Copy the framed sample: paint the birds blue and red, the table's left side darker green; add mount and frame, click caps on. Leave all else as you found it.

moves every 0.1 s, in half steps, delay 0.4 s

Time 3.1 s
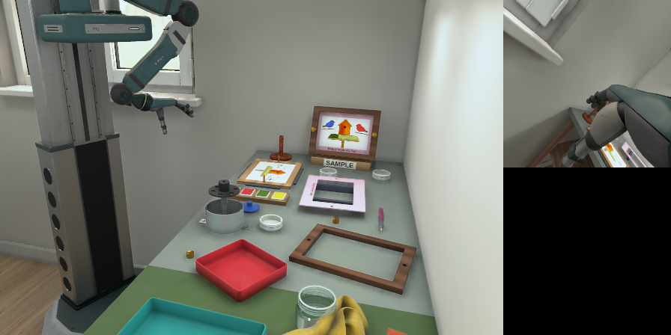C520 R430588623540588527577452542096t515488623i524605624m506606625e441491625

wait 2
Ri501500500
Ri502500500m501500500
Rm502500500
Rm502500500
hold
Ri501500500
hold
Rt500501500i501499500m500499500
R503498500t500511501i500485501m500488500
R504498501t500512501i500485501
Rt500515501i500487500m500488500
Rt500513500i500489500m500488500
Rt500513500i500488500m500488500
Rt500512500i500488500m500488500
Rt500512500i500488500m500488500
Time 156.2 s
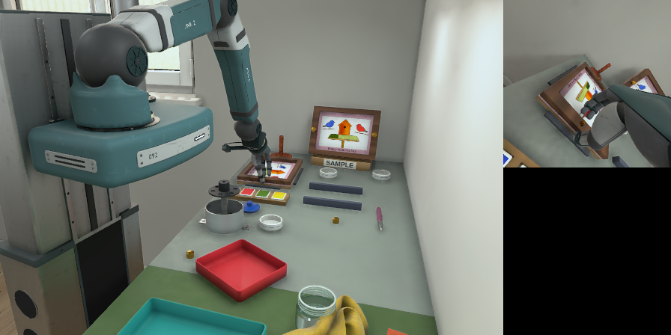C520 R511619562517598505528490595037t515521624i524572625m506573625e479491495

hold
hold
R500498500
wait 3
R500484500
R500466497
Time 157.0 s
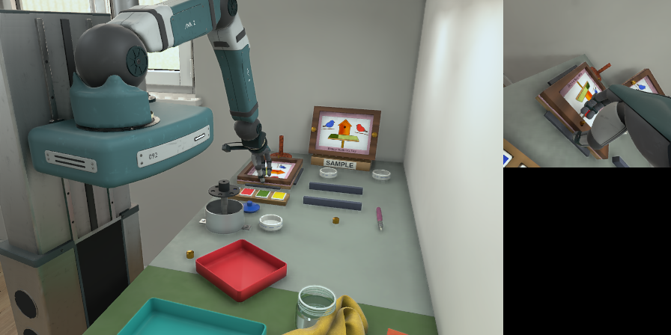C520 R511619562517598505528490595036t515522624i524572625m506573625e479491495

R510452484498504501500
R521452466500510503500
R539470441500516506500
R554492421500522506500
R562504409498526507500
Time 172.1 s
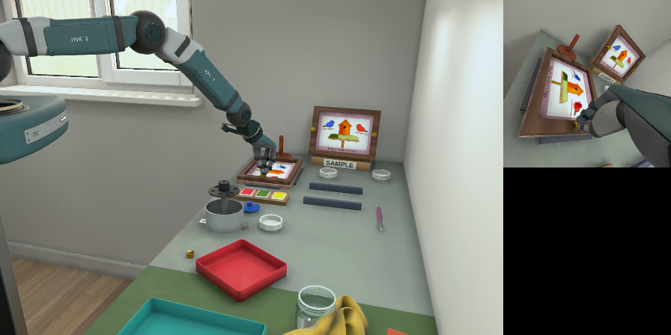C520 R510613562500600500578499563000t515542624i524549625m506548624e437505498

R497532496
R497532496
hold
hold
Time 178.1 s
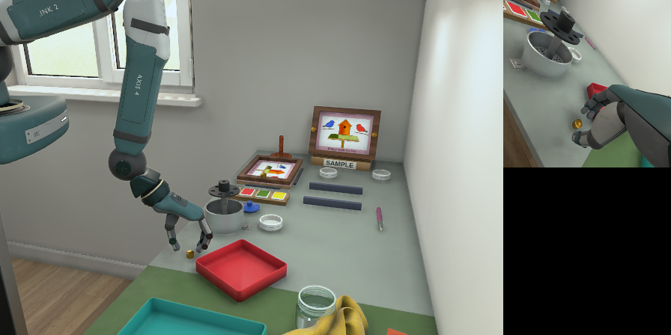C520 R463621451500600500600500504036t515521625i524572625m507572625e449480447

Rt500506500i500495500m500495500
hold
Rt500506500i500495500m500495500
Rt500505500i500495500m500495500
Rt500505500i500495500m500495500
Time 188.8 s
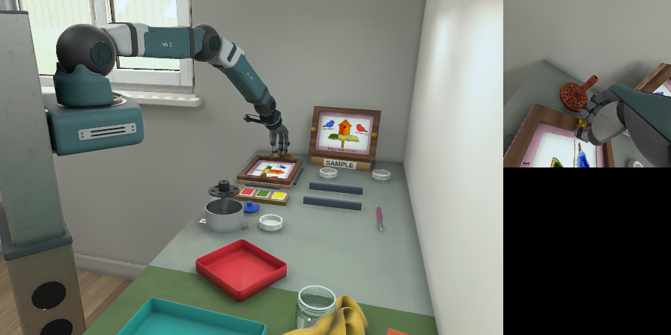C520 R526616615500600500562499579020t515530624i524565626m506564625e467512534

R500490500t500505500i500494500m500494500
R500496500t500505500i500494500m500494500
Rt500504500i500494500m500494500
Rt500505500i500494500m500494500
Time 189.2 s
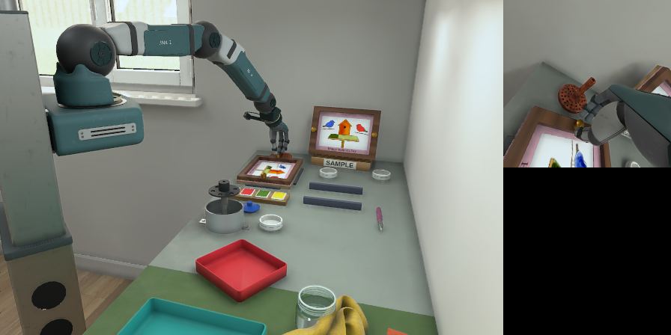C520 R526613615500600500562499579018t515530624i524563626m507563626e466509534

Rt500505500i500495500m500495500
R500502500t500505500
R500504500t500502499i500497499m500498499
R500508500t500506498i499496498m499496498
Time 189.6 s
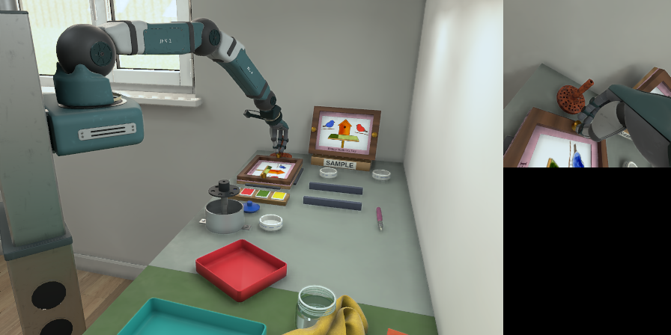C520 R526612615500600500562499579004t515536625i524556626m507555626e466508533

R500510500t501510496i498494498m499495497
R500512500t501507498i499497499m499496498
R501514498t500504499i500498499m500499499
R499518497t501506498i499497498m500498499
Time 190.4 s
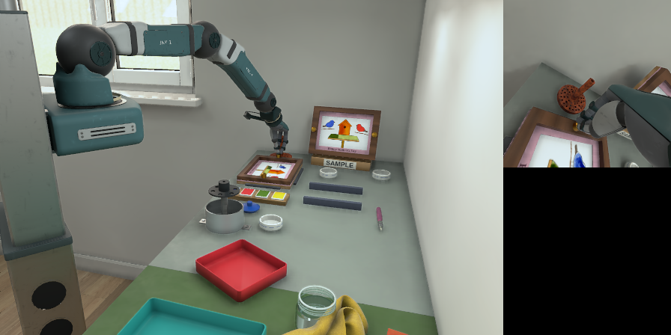C520 R526613616501600501562499579000t515541624i523549625m506549624e467510534

R497534497
R497536497
R497540497
R497542497
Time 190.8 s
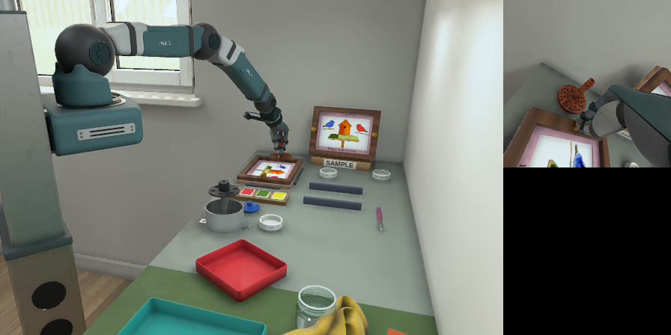C520 R526614616501600501562498579000t515540624i523546624m506547623e467511534

R497544497
hold
hold
R498546495
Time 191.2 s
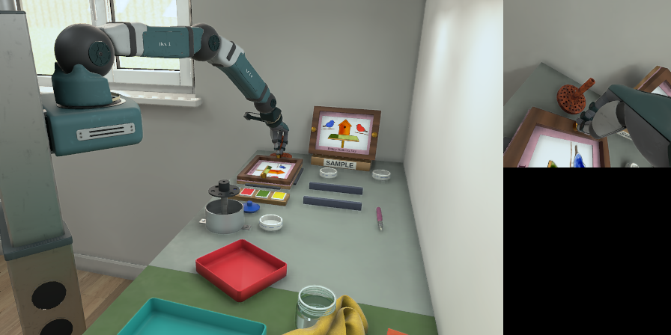C520 R526614616501600501562498579000t515540624i523547624m506547623e467512534

R498548495
R497550497
hold
hold
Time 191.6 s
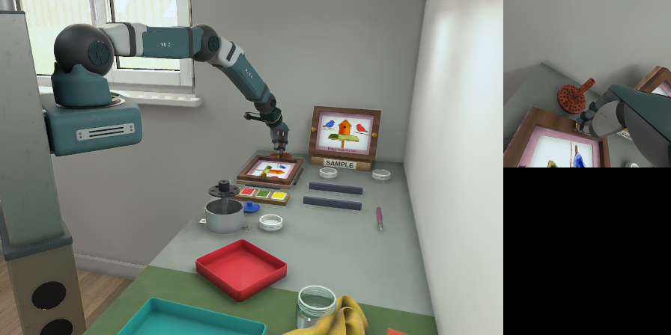C520 R526614616501600501562498579000t515540624i523547624m506547623e467513534

R498552495
R498554495
R498556495
hold
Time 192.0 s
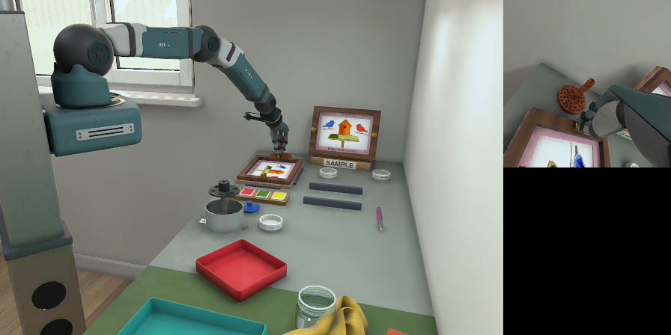C520 R526614616501600501562498579000t515540624i523547624m506547623e467513534

R498556495497500503500
hold
hold
R496556494
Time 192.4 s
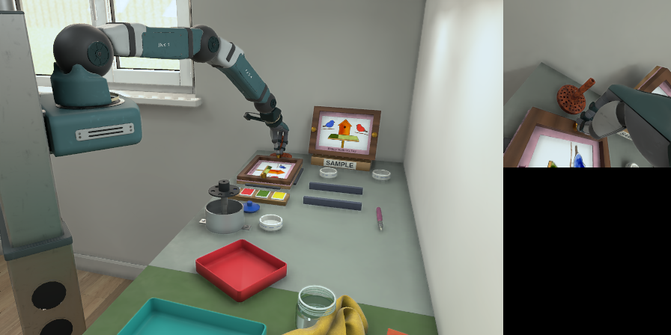C520 R526614616501600501562498579000t515540624i523547624m506547623e467513534

R494556493
R495556492
R493556491
hold
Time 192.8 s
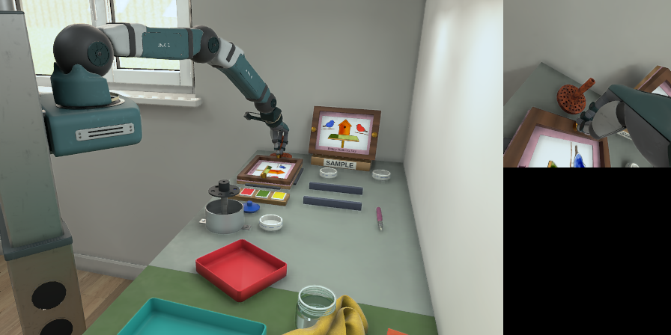C520 R527614616501600501562499578000t515540624i523547624m506547623e467513534

R493554489
hold
hold
R493544491
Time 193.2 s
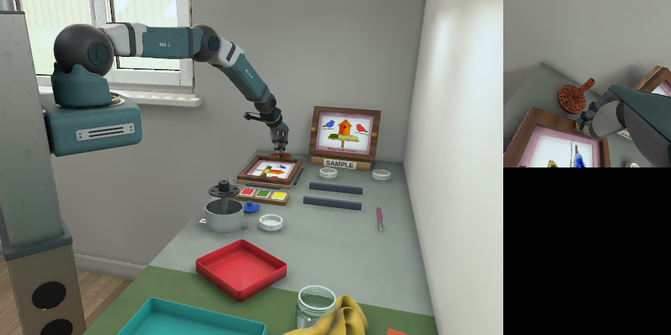C520 R526614616501600501562498578000t515540624i523547624m506547623e467513534

R495532492
R496518494
R497506497t501507498m500499501
R499498497t501503499i501503501m500503501
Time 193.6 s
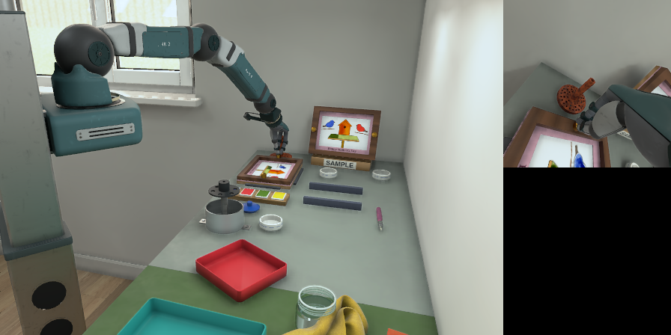C520 R526614616501600502562498578000t515540624i523547625m506547623e467512534

R499494497t500494500i502511502m501511502
R501494498t500489500i501517501m501517502
Rt500488500m500514500
Ri500511499m499508500
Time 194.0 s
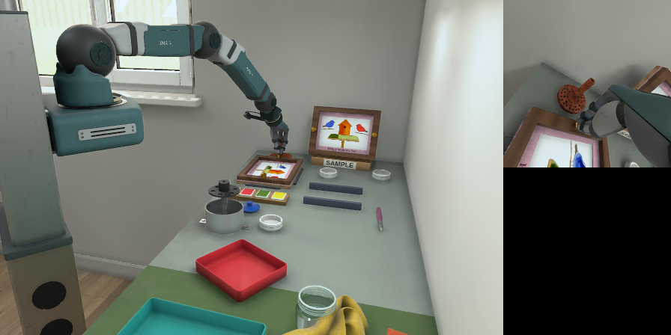C520 R526613616500600500562500578000t515541624i523547625m506548624e467510534

R500502500i500506499
R500504500
R500508500
R500512500
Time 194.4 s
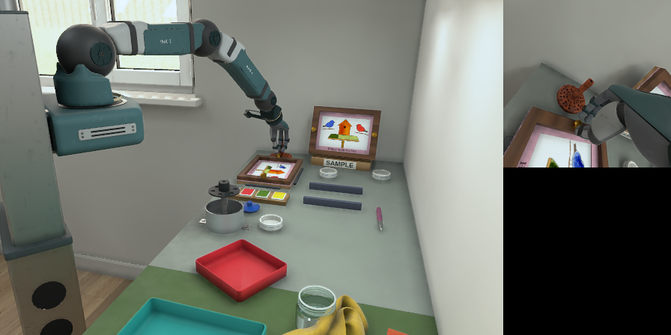C520 R526612615500600500562500578017t515530624i524562626m507564625e467509533

R500516500
R500516500
R500514500
hold
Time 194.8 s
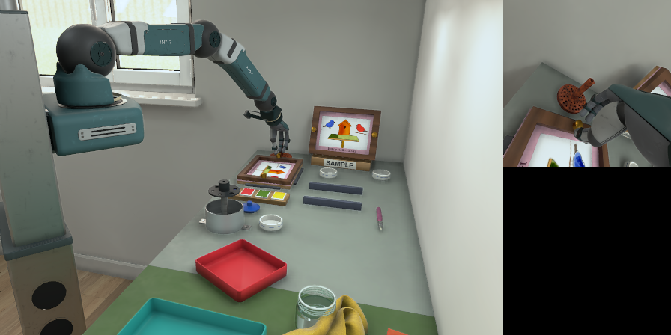C520 R526613615500600500562500579022t515528624i524565625m506565625e467510534

R500504500
hold
Rt500505500i500495500m500495500
hold
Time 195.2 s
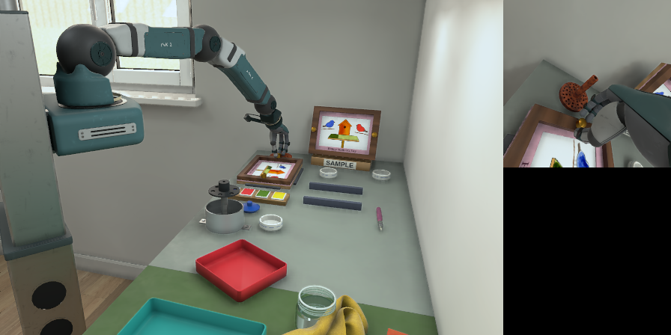C520 R526616615500600500562500579022t515528624i524566625m506565625e467512534

Ri500495500m500495500
Rt500504500i500495500m500495500
Rt500499500i500495500m500495500
Ri500496500m500500499
Rt500505499i499498499m500498499
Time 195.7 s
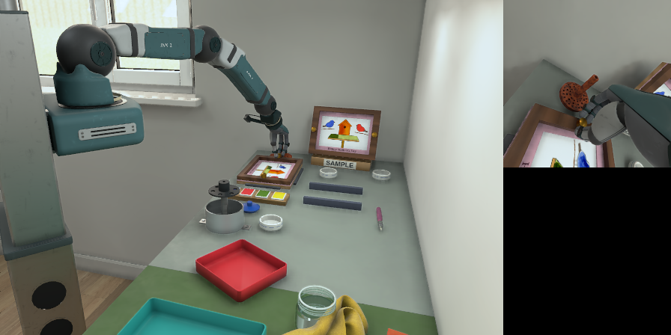C520 R526616615500600500562500579015t515532624i524561625m506561625e467513534

Rt501510497i499498498m500497498
Rt501512497i499497498m500495498
Rt501508498m500496498
R500500500
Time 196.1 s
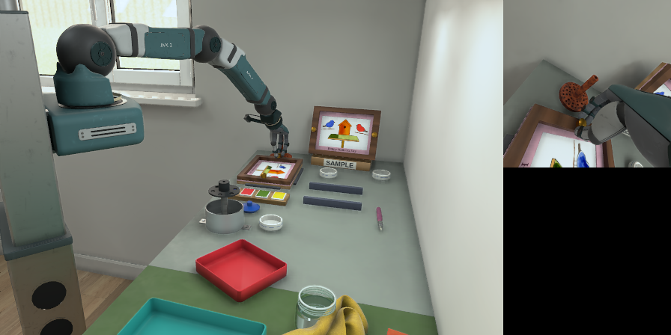C520 R526616616500600500562500579013t515531624i524558626m506559626e467513534

Ri499495499
Rt501508498
hold
hold
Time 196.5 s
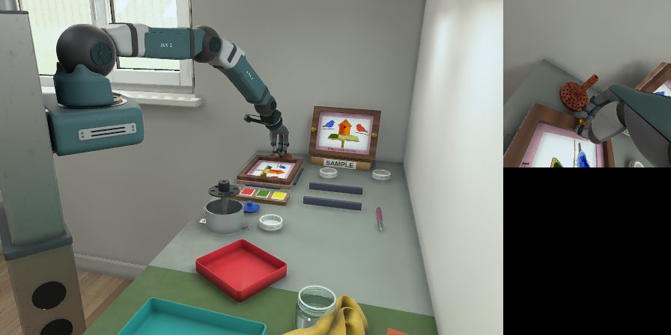C520 R526616615500600500562500579010t515534624i524559625m506559625e467513534

R500498500m500496498
R500496500t501509497
R500496500
R500496500
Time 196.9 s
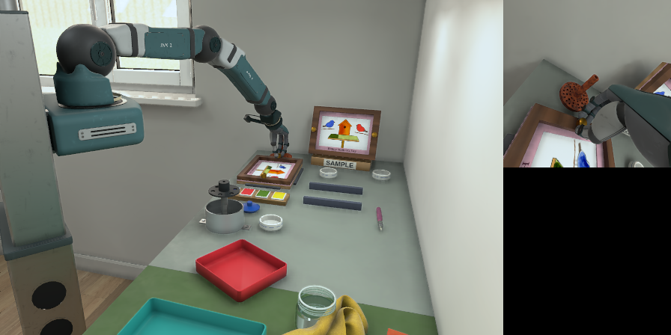C520 R526616615500600500562500579010t515533624i524559625m506558625e467513534

R501496498i499495498m500495498
Rt501510497
hold
hold
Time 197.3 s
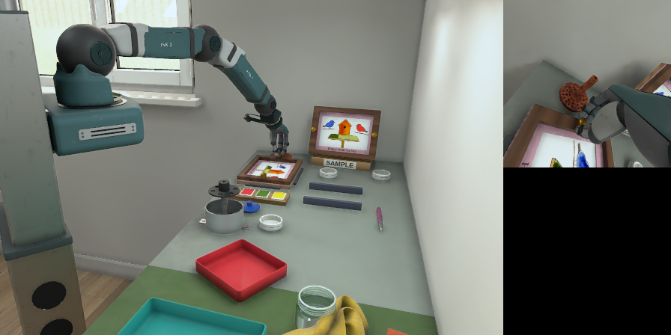C520 R526616615500600500562500579010t515534624i524559626m506558625e467512534

hold
R500486500t501511497m499495498
R500472500i498495498
R500466500
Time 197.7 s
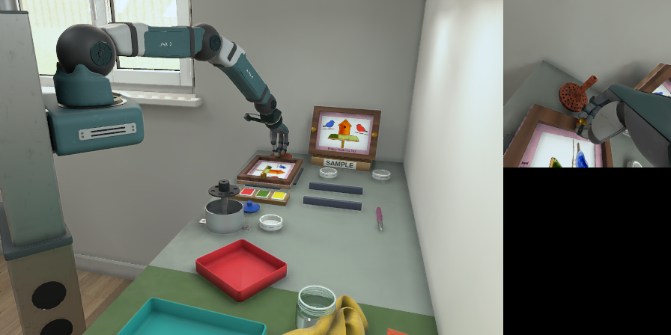C520 R526615615500600500562500579010t515534624i524559625m507558625e467512534

R498472499
R500482500
R500492500
hold
hold
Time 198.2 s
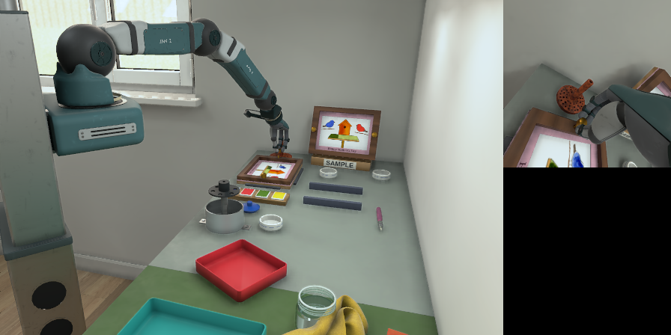C520 R526611615500600500562500579010t515534624i524559625m506558625e466508533

hold
R500514500
R500526500
R498530499
R500522500
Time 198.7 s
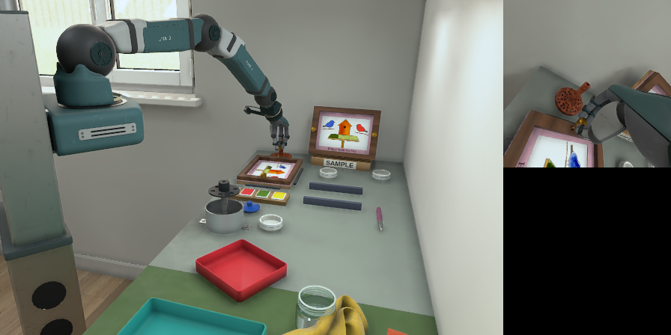C520 R526609615500600500562500579010t515534624i523559625m506558625e466506533

R500518500
R500514500
R500510500
hold
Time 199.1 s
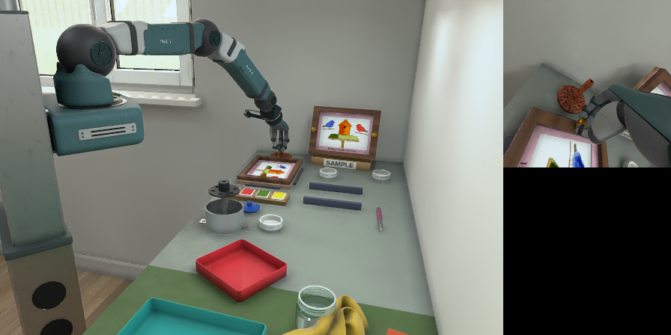C520 R526613615500600500562500579010t515534624i523559625m506558625e467509534

hold
hold
Rt500505498i500497499m500498499
R503498499t499500500i500499500m500499500
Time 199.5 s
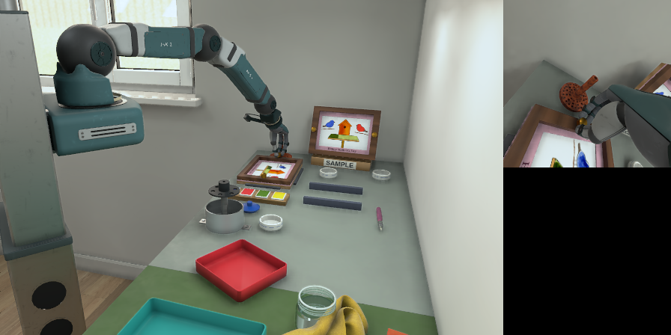C520 R526616615500600500562500579010t515534624i523559625m506558625e467512534

Rt500498500i500502500m500502500
Rt500496500i500505500m500504500
R500494500
R500490500t500501500i499500500m500501500
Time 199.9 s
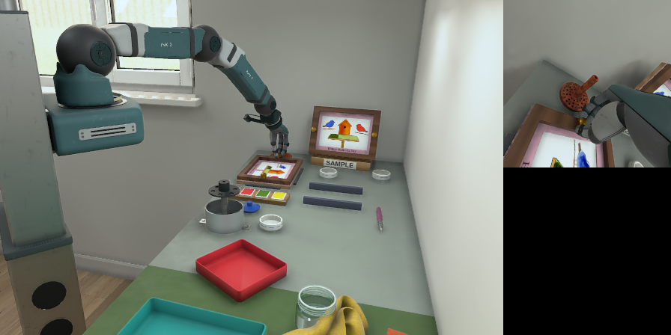C520 R526616615500600500562500579010t515534624i524559625m506558625e467512534

R500484500t501500500i499500500m500502500
R500484500t500504500i500496500m500496500
R500484500t500504500i501496500
R498490499i501496500
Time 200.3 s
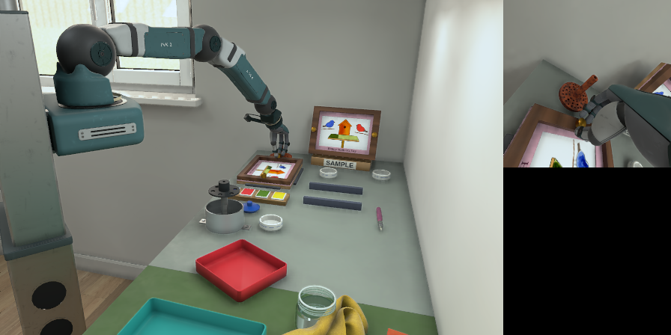C520 R526615615500600500562500579017t515530624i524563625m506562625e467512534

R500494500t500503500i500495500m500495500
R500498500t500503500i500495500
Rt500503500i500495500m500495500
Rt500503500i500495500m500495500
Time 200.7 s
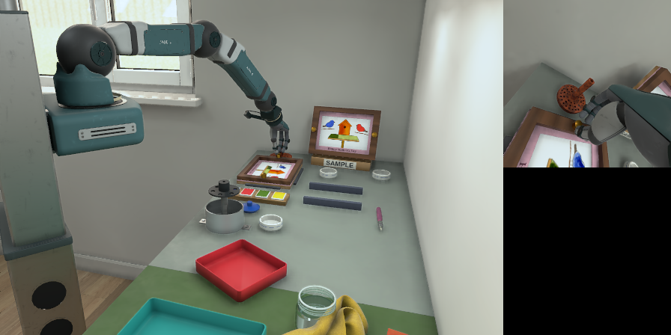C520 R526612615500600500562500579012t515533624i524560625m506560625e467509534

R500502500t500504500i500495500m500495500
R500504500
R500508500t500504500
R500512500t500504500
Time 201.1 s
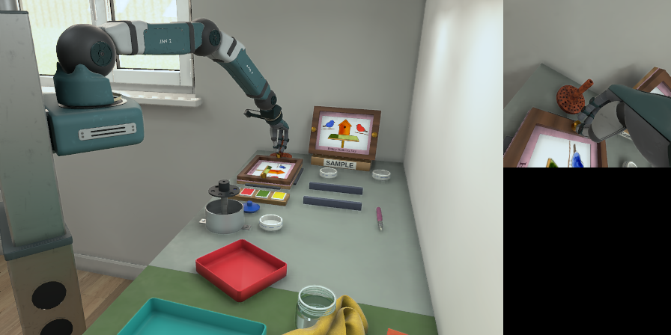C520 R526612615500600500562500579004t515536624i524555625m506555625e467508533

R499514497t500503499i499498499m500498499
R499514497t501510497i498495498m500496498
R497516497t501513495i498492497m500493497
R497520497t500507498i499494498m500496499
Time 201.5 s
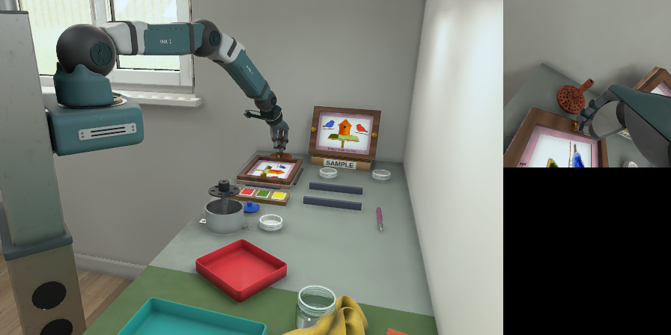C520 R526612615500600500562500579000t515540624i524551626m506550625e467509534

R497524497t500505498m500498499
R495528496
R496530494
R496534494i498496499
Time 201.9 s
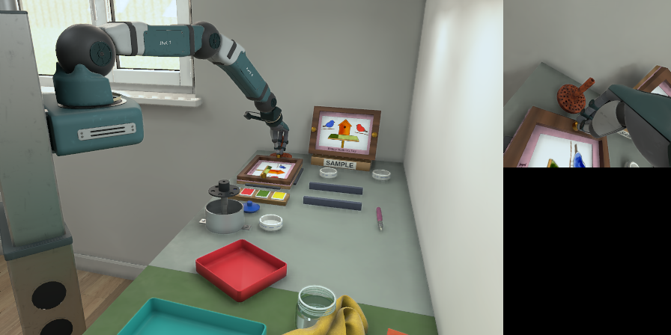C520 R526613615500600501562499578000t516542624i524551626m506548624e467510534

R496536494
R494540493
R494542493
R495542492
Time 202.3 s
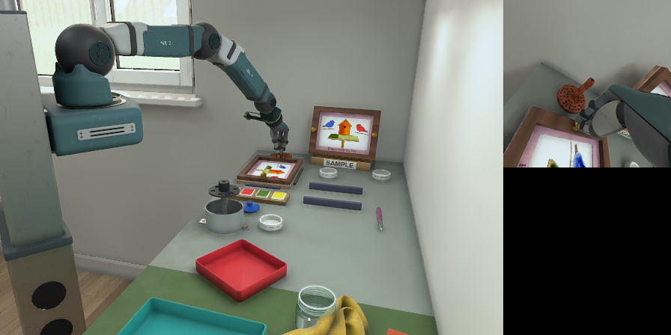C520 R526613615501600501562499578000t515541624i525550625m506548624e467511534

hold
hold
R496532494
R498522495m500498500
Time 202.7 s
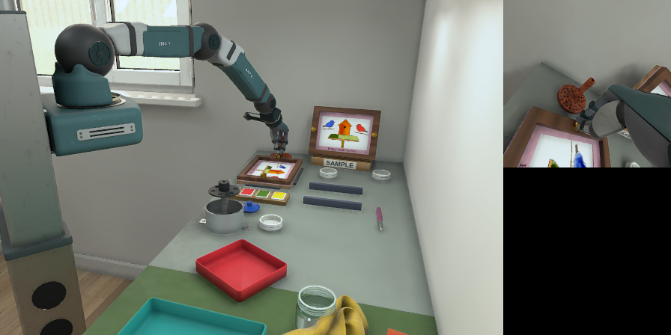C520 R526614615501600502562498578000t515541624i524549625m506548624e467511534

R499512497
R499502497
R499494497t500501500i500501500m500503501
R498490499t500493500i501509500m501511501
R500490500t500488501i500515501m500513501
